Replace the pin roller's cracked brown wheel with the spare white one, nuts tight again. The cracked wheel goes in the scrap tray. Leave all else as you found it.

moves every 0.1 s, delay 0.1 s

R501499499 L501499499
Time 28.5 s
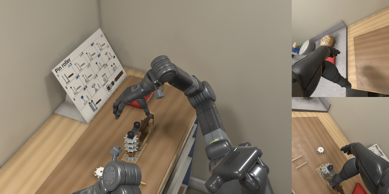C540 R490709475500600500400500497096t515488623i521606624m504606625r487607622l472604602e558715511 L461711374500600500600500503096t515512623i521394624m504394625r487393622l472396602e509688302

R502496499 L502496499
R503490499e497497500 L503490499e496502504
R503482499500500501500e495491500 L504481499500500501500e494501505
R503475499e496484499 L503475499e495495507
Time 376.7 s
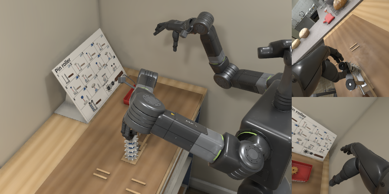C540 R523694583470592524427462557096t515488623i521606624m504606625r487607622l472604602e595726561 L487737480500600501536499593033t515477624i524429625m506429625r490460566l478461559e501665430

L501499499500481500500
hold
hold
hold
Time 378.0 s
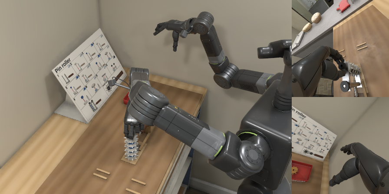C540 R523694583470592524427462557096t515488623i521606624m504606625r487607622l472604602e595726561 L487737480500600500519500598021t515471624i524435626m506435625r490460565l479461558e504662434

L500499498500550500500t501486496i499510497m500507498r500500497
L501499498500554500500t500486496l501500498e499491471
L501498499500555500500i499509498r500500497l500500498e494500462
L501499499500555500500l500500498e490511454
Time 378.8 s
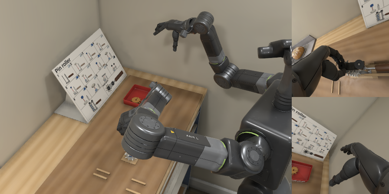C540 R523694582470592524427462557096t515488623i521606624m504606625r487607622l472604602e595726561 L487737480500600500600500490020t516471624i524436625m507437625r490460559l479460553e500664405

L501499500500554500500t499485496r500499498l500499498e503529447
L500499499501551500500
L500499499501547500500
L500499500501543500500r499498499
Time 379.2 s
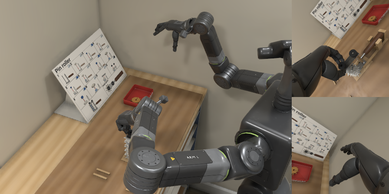C540 R523694582470592524427462557096t515488623i521606624m504606625r487607622l472604602e595726561 L487737480500600500567500425020t515471624i524436625m507436625r490459556l478459551e501674385

L500499500500541500500
L500499500500539499500
L500499500500540499500e495518501
L500499500500542499500
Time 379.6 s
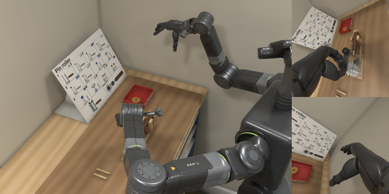C540 R523694582470592524427462557096t515488623i521606624m504606625r487607622l472604602e595726561 L487737480499600500515500401020t515471624i524436625m507436625r490457556l478459551e502680379

L501499500500545499500
L501499500500549499500
L501499500500553499500
L501499500500555499500e487505545
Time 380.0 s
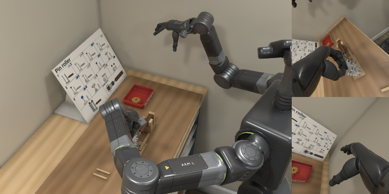C540 R523694582470592524427462557096t515488623i521606624m504606625r487607622l472604602e595726561 L487737480499600500452500413020t515470624i524436625m507436625r490457556l478459551e498686385

L502499500499556499500
L502499500499555499500
L502499500499553499500e495500552
L502499500499546500500
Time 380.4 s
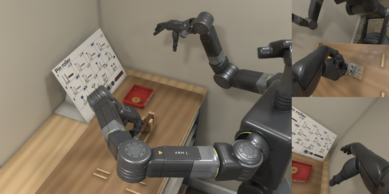C540 R523694583470592524427462557096t515488623i521606624m504606625r487607622l472604602e595726561 L487737480500600501404500472020t515470624i524436625m507436625r490457556l478459551e494688404

L502499500499535500500
L502499500499519500500
hold
L501499500500501500500
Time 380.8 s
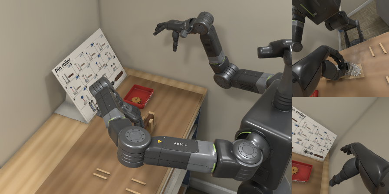C540 R523694583470592524427462557096t515488623i521606624m504606625r487607622l472604602e595726561 L487737480500600500401500513020t515470624i524436625m507436625r490457556l478459551e493688417

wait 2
Lt501487497i498508498
L501499500500499501500t500494499i499504499m500503499
Lt500501500i500499500m500499500
L501499499500496500500
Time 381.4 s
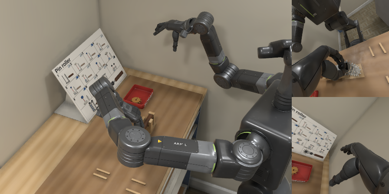C540 R523694582470592524427462557096t515488623i521606624m504606625r487607622l472604602e595726561 L487737480500600500401500513020t515471624i524436626m507436625r490457556l478459551e493688417

L501499499500485500500t500501500i500498500m500498500
L501499500500471500500t500502500i500498500m500498500e499499476
L501499499500458500500t500504500i500496500m500496500
L501498499500450500500t501505500i500496500m500496500r500502504l500500503e504498454
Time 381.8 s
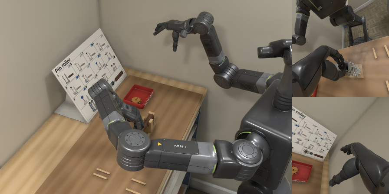C540 R523694583470592524427462557096t515488623i521606624m504606625r487607622l472604602e595726561 L487737480500600500400500492024t514473624i524433626m507433625r490457556l478459551e493688412

L502498499501445500500r500501504l500501503
L502498499501444500500r500502507l501502506e510497450
L502499499501444500500l501501504
L501499500501446500500r500500504l500500503e513493462
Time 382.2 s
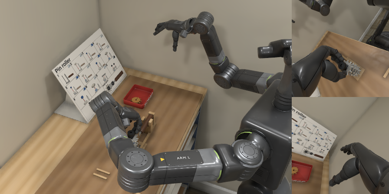C540 R523694582470592524427461557096t515488623i521606624m504606625r487607622l472604602e595726561 L487737479499600499432499427033t515477624i524429626m507430625r490459560l478460554e496687393

L501498501501450500500r500500502l500500502e513486470
L502498501501456500500r500500502
L502498501501459500500
L502498501501460500500r500500502l501500501
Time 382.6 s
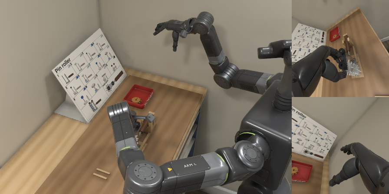C540 R523694582470592524427462557096t515488623i521606624m504606625r487607622l472604602e595726561 L487737479500600499494499400033t515478624i524429626m507430625r490459564l478460558e501683381

L502498500501460500500
L502499500500458500500e497501506
L502499500500455500500e493505515
L501499501500452500500l500501501
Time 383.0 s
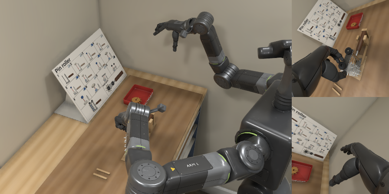C540 R523694582470592524427462557096t515488623i521606624m504606625r487607622l472604602e595726561 L487737479500600500549500413033t515478624i524429626m507430625r490459566l479460559e502681380

L501499501500449500500
L501498501499445501500
L501498501499444500500e491483555
L501498501499444500500e495482557
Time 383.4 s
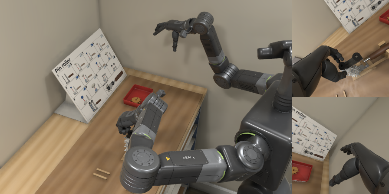C540 R523694582470592524427462557096t515488623i521606624m504606625r487607622l472604602e595726561 L487737480500600501594500465033t515478624i524429626m507430625r490459566l478461560e497679393

L501499500499445500500
L502500499499445500500e504484554
L502499499499445499500e510476550
L502498500499444499500e513476547
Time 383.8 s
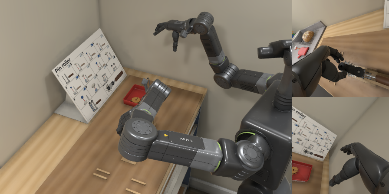C540 R523694583470592524427462557096t515488623i521606624m504606625r487607622l472604602e595726561 L487737480500600501591499541033t515478624i524429626m507430625r490459566l478461560e496673414

L502498500499444499500e513483541
L501499500499446500500e510492533
L501498499499454500500e509494525
L501499499500465500500e509492518
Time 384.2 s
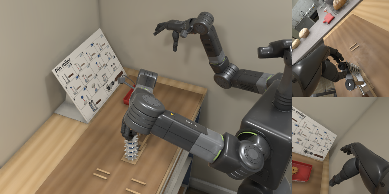C540 R523694583470592524427462557096t515488623i521606624m504606625r487607622l472604602e595726561 L487737480500600501536500593033t515478624i524429626m507430625r490459566l478461560e501665430

L501499499500481500500
hold
L501499499
hold
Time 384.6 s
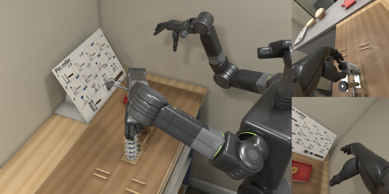C540 R523694583470592524427462557096t515488623i521606624m504606625r487607622l472604602e595726561 L487737480500600500504500600033t515478624i524429626m507430625r490459566l478461560e503663435

Lt500499500i499502500m500501500
Lt500493500i499508500m500507500
L501498499501501500500t500488500i500511500m500511500
L501498499501502500500t500496499i500503499m500502499r500500499l500499499
L500498499500502500500t501491497i499504498m499503498r500500497l501499498
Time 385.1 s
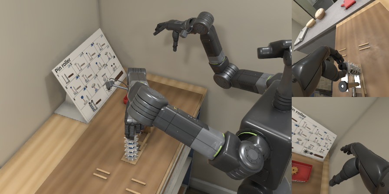C540 R523694583470592524427462557096t515488623i521606624m504606625r487607622l472604602e595726561 L487737480500600500505500600023t515473625i524435626m507435626r490459566l478461560e503663435

L500499500500511500500t501485495i498506497m499505497l501500497
L501499499500524500500i499507498r500500497l501499497
L501498499500539500500r500500497e503487488
L501498499500548501500i499508498l501500498
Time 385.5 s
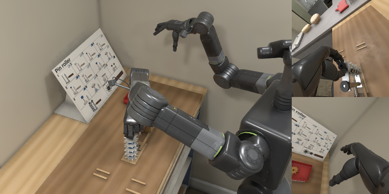C540 R523694583470592524427462557096t515488623i521606624m504606625r487607622l472604602e595726561 L487737480500600500521500598020t515471624i523436625m506436624r490459563l479461557e503662433

L501498499500553501500r500500497l500500498
L501499499500554500500t501486496i499508498m500505498l500500498
L501499499500554500500e491507456
L501499499500555500500r500499497l500499498
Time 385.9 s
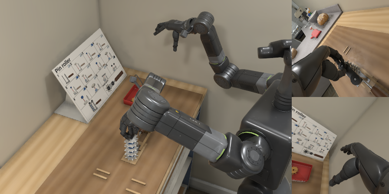C540 R523694583470592524427461557096t515488623i521606624m504606625r487607622l472604602e595726561 L487737480500600500580500559020t516471624i523436625m506436624r490459560l479460554e503658423

L500499499501555500500e490523443
L500498499501555500500
L501499499501555500500t500486496r500499498l500499498
L501499499500555501500
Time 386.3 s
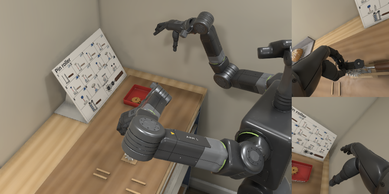C540 R523694582470592524427462557096t515488623i521606624m504606625r487607622l472604602e595726561 L487737480501600500599499486020t516471624i524436625m506437624r490459558l478459552e500666401

L501499499500551501500e506520456
L500498499501547500500
L500498500501543499500
L500499500501541499500
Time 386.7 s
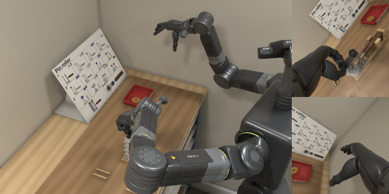C540 R523694582470592524427462557096t515488623i521606624m504606625r487607622l472604602e595726561 L487737480499600500565500424020t516471624i524436625m506436624r490458556l478458551e502674383

L500498500500539500500e498519493
L500498500500540500500e495525497
L500499500500542499500
L500499500500543499500t499486496m500505499r500499499
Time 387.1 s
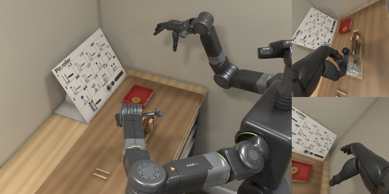C540 R523694582470592524427462557096t515488623i521606624m504606625r487607622l472604602e595726561 L487737480499600500513500401020t516471624i524436625m506436624r490458556l478458551e502681379

L501499500500547499500
L501499500500552499500
L501499500500555499500
L502499500499555499500e488503549
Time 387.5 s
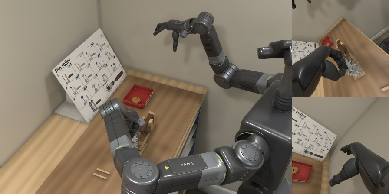C540 R523694582470592524427461557096t515488623i521606624m504606625r487607622l472604602e595726561 L487737480499600500449500414020t515470624i524435625m506436625r490457556l478458551e497687388

L502499500499555499500
L502499500499555499500
L502499500499549499500e497498548
L502498500499541500500
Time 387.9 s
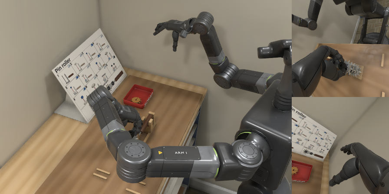C540 R523694582470592524427461557096t515488623i521606624m504606625r487607622l472604602e595726561 L487737480500600501404500473020t515470624i524435625m506436625r490457556l478458551e493689407

L502498500499526500500
hold
hold
hold
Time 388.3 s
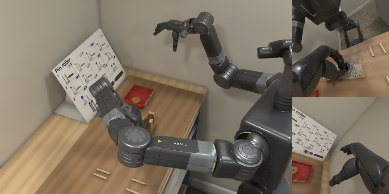C540 R523694583470592524427462557096t515488623i521606624m504606625r487607622l472604602e595726561 L487737480500600501401500513020t515470624i524436625m506436625r490457555l478458551e493688417

hold
Lt500492498i499505499m500503499
Lt500499500i500501500m500501500
L501499500500499501500t500501500i500499500m500499500
L501499500500496501500t500501500i500498500m500498500
L501499500500485500500t500501500i500498500m500497500
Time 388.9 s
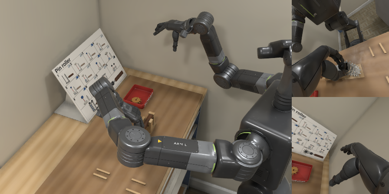C540 R523694582470592524427462557096t515488623i521606624m504606625r487607622l472604602e595726561 L487737480500600500401500512022t515472624i524435626m506435625r490457556l478458551e493688417

L501499500500472500500t500502500i500497500m500497500
L501499499500458500500t500504500i500496500m500496500e500500462
L501499498501450500500
L501498499501445500500r500501502l500501501e507498449
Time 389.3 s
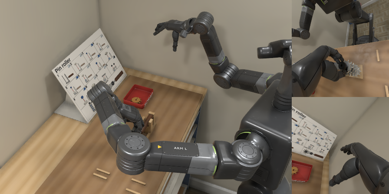C540 R523694583470592524427462557096t515488623i521606624m504606625r487607622l472604602e595726561 L487738480500600499403499477028t515474624i524431626m506432625r490457556l478458551e493688409

L501498499501444500500m500499500r500502506l501503503
L501498500501445500500r500501504l500501504e512494456
L502499500501446500500r500503504l500501503
L502498501501450500500r500501505l501500506e513487470
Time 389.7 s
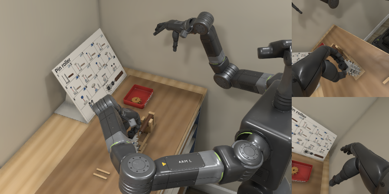C540 R523694582470592524427462557096t515488623i521606624m504606625r487607622l472604602e595726561 L487737479500600499446499416032t515477624i524430626m506430625r490459560l478460553e497687389

L502498501501456500500
L502498501501459500500
L502499500501460500500r500500502
L502499500500461500500r500500501
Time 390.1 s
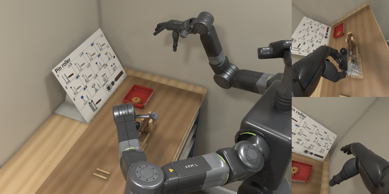C540 R523694582470592524427462557096t515488623i521606624m504606625r487607622l472604602e595726561 L487737480500600500509500400032t515477624i524430626m506430625r490460565l479461559e501682379

L502499500500459500500e497501507
L501498501500455500500e492507515
L500498501500451500500
L501498501500448500500
